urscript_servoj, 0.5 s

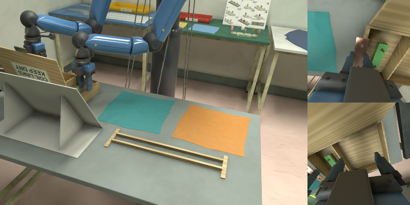R joints 12 16 94 0 -111 -12, 517 -312 145, 0 0 -100, 0 -100 0, 94. L joints -38 17 83 0 -100 52, 442 -70 87, 0 1 -100, 23 -97 -1, 32. Torso joints 765. Base. Camera 1152 816 672, -71 -49 -51, -59 80 5
servoj([0.2167, 0.2841, 1.6457, -0.0008, -1.9299, -0.2168]) # right
rq_move(0) # right
servoj([-0.6715, 0.2994, 1.4406, -0.0085, -1.7430, 0.9036]) # left
rq_move(170) # left
set_torso([0.765])
set_base([0.000, 0.000, 0.0000])

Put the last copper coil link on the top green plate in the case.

servoj([0.2156, 0.2833, 1.6477, -0.0008, -1.9307, -0.2158]) # right
servoj([-0.7662, 0.3950, 1.3030, -0.0014, -1.6968, 0.9876]) # left
rq_move(195) # left
set_base([0.000, 0.000, 0.0001])
